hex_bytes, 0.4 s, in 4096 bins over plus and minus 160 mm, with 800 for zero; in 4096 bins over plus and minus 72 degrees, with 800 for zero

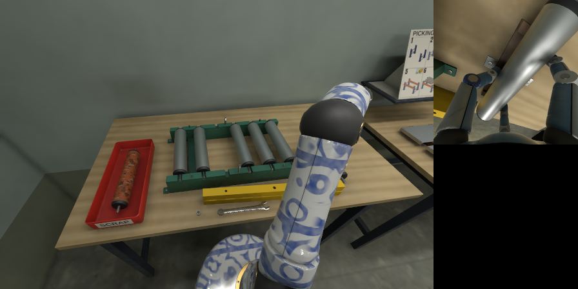R 422 522 476, 0 100 0, 99 1 14, 102, tips 0 -19 150, 65 42 147, -73 37 143. Base. Camera 555, 0 70 71, 100 0 0

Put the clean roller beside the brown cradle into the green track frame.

8037FB72380080080066680089C78881678F7F9800800800800800800
